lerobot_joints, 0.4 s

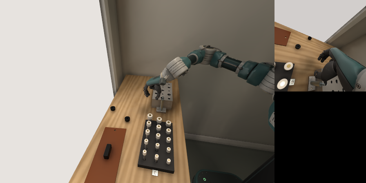R joints 95 48 -88 105 -123 90 -99, 593 -185 991, 0 -1 -100, 90 -43 0, 40, tips 15 19 125, 23 75 125, 6 74 125, -10 40 66, -21 39 60. Torso joints 640. Base. Camera 583 391 1439, 13 -80 -59, -99 -15 -1
{"j1.pos": 94.5, "j2.pos": 48.4, "j3.pos": -87.8, "j4.pos": 105.2, "j5.pos": -122.5, "j6.pos": 89.6, "j7.pos": -99.1, "grip.pos": 42, "thumb_x.pos": 15.2, "thumb_y.pos": 19.1, "thumb_z.pos": 124.6, "index_x.pos": 23.4, "index_y.pos": 74.8, "index_z.pos": 125.4, "middle_x.pos": 6.0, "middle_y.pos": 74.5, "middle_z.pos": 125.4, "ring_x.pos": -9.8, "ring_y.pos": 39.9, "ring_z.pos": 66.4, "little_x.pos": -21.4, "little_y.pos": 39.0, "little_z.pos": 59.9, "t1.pos": 640.3, "forward.pos": 0.0, "left.pos": 0.0, "turn_left.pos": 0.0}

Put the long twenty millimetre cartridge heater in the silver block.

{"j1.pos": 94.7, "j2.pos": 35.9, "j3.pos": -89.5, "j4.pos": 101.9, "j5.pos": -122.7, "j6.pos": 93.8, "j7.pos": -89.6, "grip.pos": 43, "thumb_x.pos": 15.2, "thumb_y.pos": 19.3, "thumb_z.pos": 124.4, "index_x.pos": 23.4, "index_y.pos": 74.5, "index_z.pos": 125.6, "middle_x.pos": 5.9, "middle_y.pos": 74.4, "middle_z.pos": 125.3, "ring_x.pos": -9.9, "ring_y.pos": 40.0, "ring_z.pos": 66.0, "little_x.pos": -21.2, "little_y.pos": 39.0, "little_z.pos": 59.3, "t1.pos": 639.5, "forward.pos": 0.0, "left.pos": 0.0, "turn_left.pos": 0.0}
